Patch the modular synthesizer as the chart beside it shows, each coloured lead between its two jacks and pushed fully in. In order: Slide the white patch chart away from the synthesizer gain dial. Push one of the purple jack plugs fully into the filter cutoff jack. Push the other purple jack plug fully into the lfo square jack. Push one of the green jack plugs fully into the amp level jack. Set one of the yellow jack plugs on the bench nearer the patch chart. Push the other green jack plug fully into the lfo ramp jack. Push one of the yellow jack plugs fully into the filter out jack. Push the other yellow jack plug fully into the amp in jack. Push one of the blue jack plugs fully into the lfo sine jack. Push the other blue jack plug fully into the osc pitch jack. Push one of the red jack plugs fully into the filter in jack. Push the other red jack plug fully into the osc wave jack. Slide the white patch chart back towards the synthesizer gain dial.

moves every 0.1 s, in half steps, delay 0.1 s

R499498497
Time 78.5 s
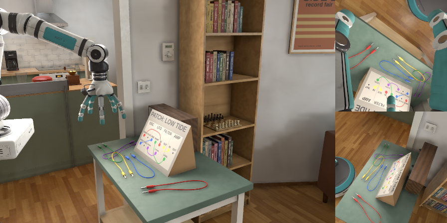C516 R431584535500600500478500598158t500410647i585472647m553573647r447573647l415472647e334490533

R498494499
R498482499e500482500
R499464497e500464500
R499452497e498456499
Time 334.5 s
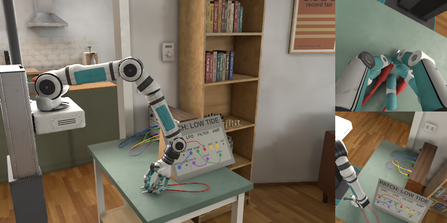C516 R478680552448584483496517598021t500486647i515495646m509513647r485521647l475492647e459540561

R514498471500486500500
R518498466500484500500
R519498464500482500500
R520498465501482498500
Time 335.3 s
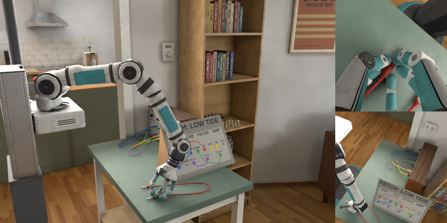C516 R486680538453584472473517595021t500486647i515495646m509513647r485521647l475492647e459542557

R511498475500488500500
R509498481498490499500
R504498491498494499500
hold
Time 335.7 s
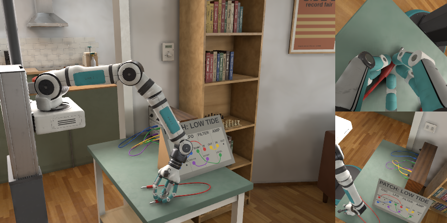C516 R489680533456584468465517592021t500486647i515495646m509513647r485521647l475492647e459543555

hold
R498482506498508503500
R494464515496516505500
R488456536496524509500
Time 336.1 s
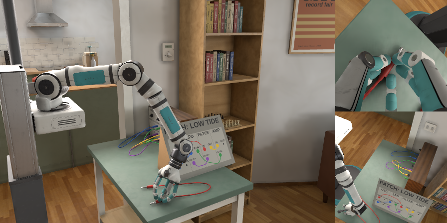C516 R489678533454583468467518593021t500486647i515495646m509513647r485521647l475492647e459542556

R481460556495528511500
R479464569493530512500
R477470572495530514500
R479476566496526512500
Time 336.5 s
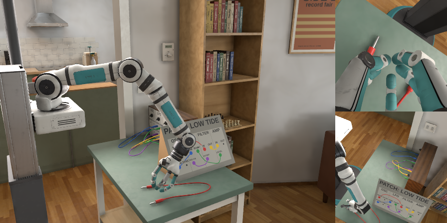C516 R485669546442577475485520597021t500486647i515495646m509513647r485521647l475492647e459541561

R483480557497522510500
R485486544499518509500
R489490532498512506500
R494494518500506503500
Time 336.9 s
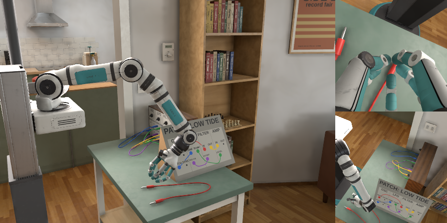C516 R481666558433572483499522598021t500486647i515495646m509513647r485521647l475492647e459541565

hold
hold
hold
hold
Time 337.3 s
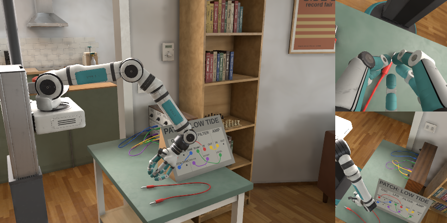C516 R481665559432572484500522598021t500486647i515495646m509513647r485521647l475492647e459541565

R487518508499502502500
R477538518499504502500
R476548519
R484546515500502503500
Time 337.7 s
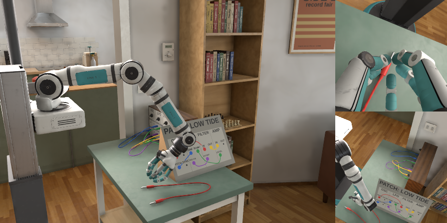C516 R478671562431571485501522598021t500486647i515495646m509513647r485521647l475492647e459546567

R489540509
R494532505500502500500
R496522502
R497516500
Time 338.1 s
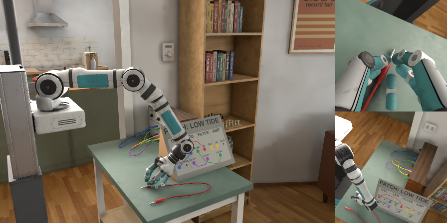C516 R476679564430570486502522597021t500486647i515495646m509513647r485521647l475492647e460552567

R498508499
Rr497501500l497501500
Rr494502501l494502501
Rr491503502l491503501
Rt500498500r498500501l499501501
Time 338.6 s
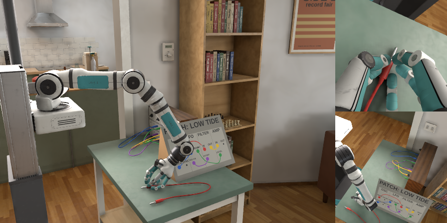C516 R476681564430570486503522597020t500486647i515495646m509513647r487521645l478491646e460554567

R498504499r501497501l503502501
R498506499r503494501l507503501
R496506499t500500499i498501499m499499499r498500500l498501500
R496504499t500506497i493502497m496494497r499497498l501502498
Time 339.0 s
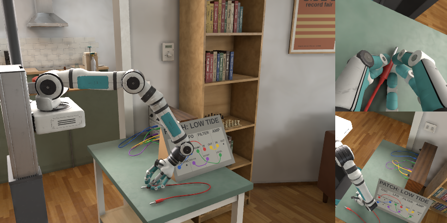C516 R476681564431571486503522597019t500484647i515495646m509513647r489518646l481492646e460555567

R496504499t500499500i500500501m501500500r500495501l503503501
Rt500498501i502499501m501501501l503504502
R496504499r499494502l503505502
Rr498494501l502506501
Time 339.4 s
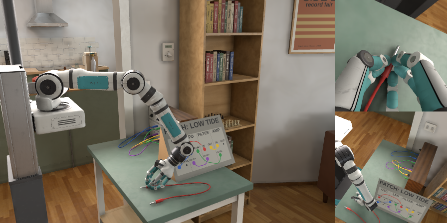C516 R476682564431571486503522598015t500485646i514496646m508511646r492516646l484491646e460555567

R494502498
Rr496495501l500507500
hold
Rr495494500l499508500
R494502498500500500500r494494499l499509499
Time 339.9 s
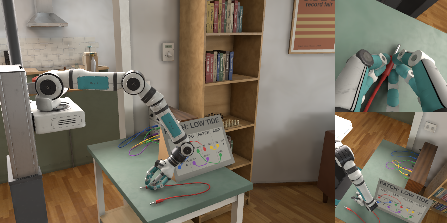C516 R476682564431571486503522597016t500484647i515495647m509512647r494515648l486491648e460555567

R494498498500504500500r493494499
R494492501500508500500l499510499
R495486504501510498500r493493498l499511498
R494482505501514498500r494492498l501511497
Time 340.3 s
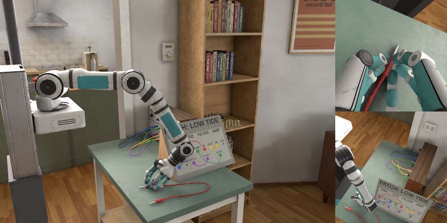C516 R476681564430571489506522597017t500484647i515495647m509512647r491516648l483492649e460554567

R494478508501522498500r495490497l502511496
R493474512501528498500r497489496l504510496
R491476516504532498500l506511495
R490480520504534498500r499488495l507511495
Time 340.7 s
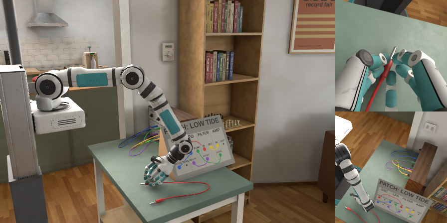C516 R475676567431572501524521595019t500484647i515495647m509512647r488517649l480493649e460549564

R489484525501536498500r499487495l508511495
R489488529501536498500r499487494l508511494
R486492532501536498500r500486494l509512494
R484494535501538498500l509512493
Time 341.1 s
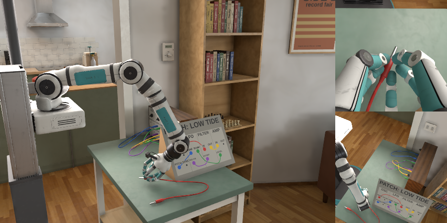C516 R472674574436573523551519584018t500484647i515495647m509512647r489516647l481493648e459541560

R483494540501538498500r500485494l509512493
R483496544500536500500l510512493
R482494549500536500500r499484494
R479494552497536500500r499484494l510513494
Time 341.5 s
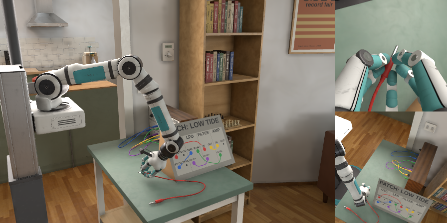C516 R470673583443573538570519569018t500484647i515495647m509512647r490516647l483493647e458537559

R477492552494536501500l510514493
R477490552493534500500r499484494
R477486552490534500500r498483493l510515493
R476484549489534502500
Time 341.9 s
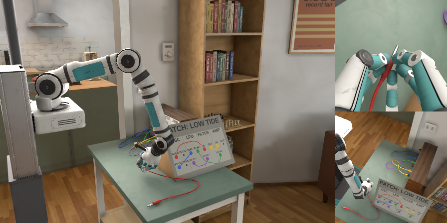C516 R465672595455575548586522547017t500484647i515495647m509512647r491515647l484493647e456531563

R476482547486532502500r498482493l510515492
R478478543483532503500l510516492
R483474544482530501500
R485472544480530500500r498481493
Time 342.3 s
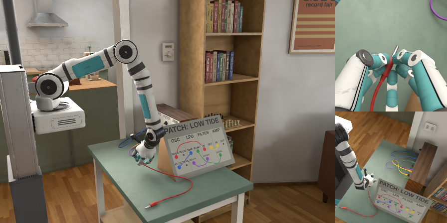C516 R461668606465581548594527521017t500484647i515495647m509512647r491515647l484493647e452522570

R490470545480530500500r497481492l510517491
R493468547480528500500r497480492
R494466552480528497500l511517491
R497466558481530496500r497480491
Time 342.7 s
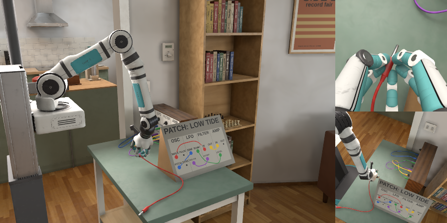C516 R459662616476588541596529496017t500484647i515495647m509512647r491515647l484493647e445511579

R500468564482530494500r497479491l511518491
R502470571484532495500
R505472581488532493500r496479491l511519490
R507476589490532490500
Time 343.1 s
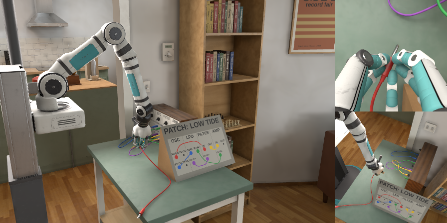C516 R460655631488594533592523469017t500484647i515495647m509512647r492515647l484493647e435503591

R503480594493532490500r496478490
R505482595495534489500
R508484595501534488500l512520489
R506488594504534488500r495478490
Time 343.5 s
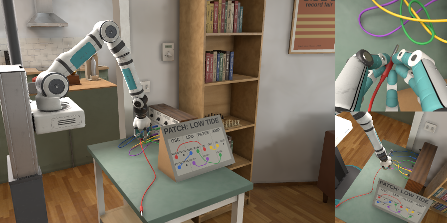C516 R462651652503595529583513447017t500484647i515495647m509512647r492515647l484493647e425501602

R506490586505534486500r495477490l512521489
R508490578508532486500
R509492569511532485500
R512494561512532487500r495476489l512521488
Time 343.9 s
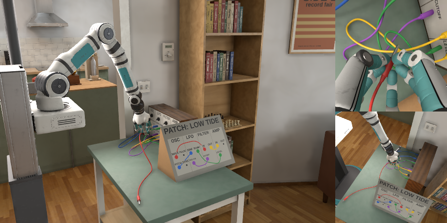C516 R464650670520593531569509428017t500484647i515495647m509512647r491515647l484493647e419503612

R515496553512532487500l512522488
R519500549513532485500
R523504544515530483500r494475489
R523506537516528485500l512523488
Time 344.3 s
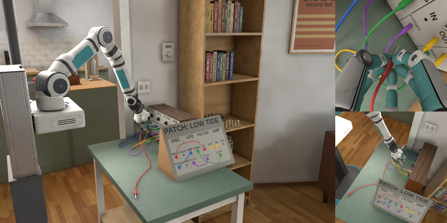C516 R468650682537587532550510414017t500484647i515495647m509512647r491515647l484493647e415507619

R528510530517526483500
R529514524517524483500r494474488l512523487
R527516517516520485500
R523514512514516488500l513524487
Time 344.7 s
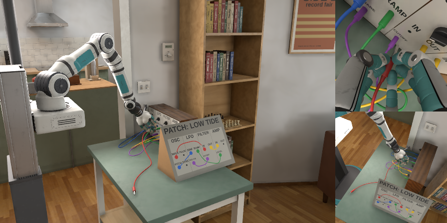C516 R474653689553577534534516408017t500484647i515495647m509512647r491515647l484493647e414514625

R517510507511512491500
R512506504508508493500r494473488
R506502499
R501500498r493473487l513525486
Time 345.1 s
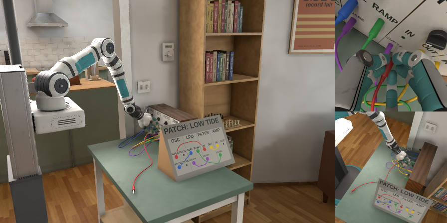C516 R478655691561572534528521406017t500484647i515495647m509512647r491515647l484493647e415520628

Rr493472487
Rl514525486
Rl514526486
hold
R499498494r493471486l514526485
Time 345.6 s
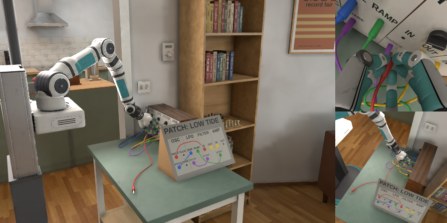C516 R478655692561572534528521406017t500484647i515495647m509512647r491515647l484493647e415521629

R500496493
R502496494l515527485
hold
Rl515527485
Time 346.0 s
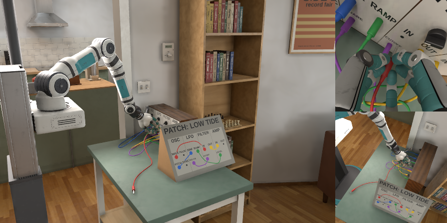C516 R479655691561572534528521406017t500484647i515495647m509512647r491515647l484493647e415520628

Rr493470485l515528484
R503496500500502503500
R511494505498506506500l516528483
R516494509498506506500
R514496508
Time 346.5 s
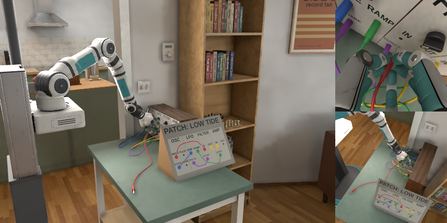C516 R480655692560573532525521406017t500484647i515495647m509512647r491515647l484493647e415521628

R511498505r493469485
R511496505r493469484l516529482
R510496503l517529482
R509496501
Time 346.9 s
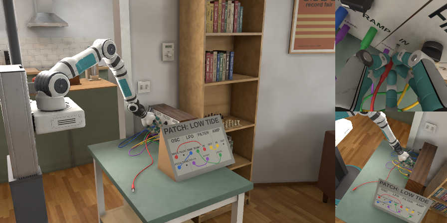C516 R483655694559574532524521405017t500484647i515495647m509512647r491515647l484493647e416522628

R506496502r493468484
Rl517529481
Rl517530481
R500498497r493468483
